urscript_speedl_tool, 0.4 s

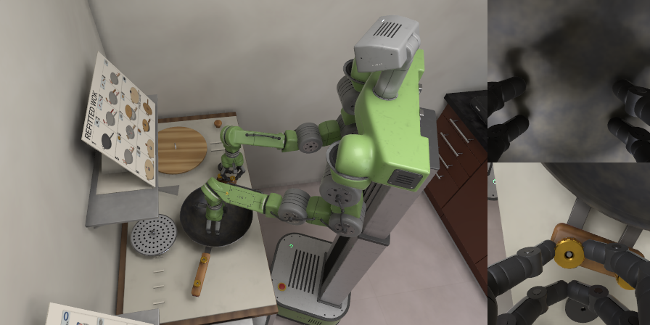R -22 1226 916, 0 100 -1, -98 0 -20, 18, tips 19 -16 146, 18 18 146, -18 4 143, -18 -7 143. L -86 1297 714, 0 100 0, 17 0 99, 70, tips 18 43 147, 18 -43 146, -18 -43 146, -18 43 146. Base. Camera 1327, 2 78 63, 100 -2 0

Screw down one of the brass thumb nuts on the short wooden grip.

speedl(in_tool([0.009, -0.028, -0.003, 0.00, -0.02, 1.68]), a=5) # right
rq_move(248) # right
set_thumb([0.000, 0.000, 0.000]) # right
set_index([0.000, 0.000, 0.000]) # right
set_middle([0.000, 0.000, 0.000]) # right
set_ring([0.000, 0.000, 0.000]) # right
speedl(in_tool([0.000, 0.000, 0.000, 0.00, 0.00, 0.00]), a=5) # left
rq_move(110) # left
set_thumb([0.000, 0.000, 0.000]) # left
set_index([0.000, 0.000, 0.000]) # left
set_middle([0.000, 0.000, 0.000]) # left
set_ring([0.000, -0.003, -0.003]) # left
set_base([0.000, 0.000, 0.000])
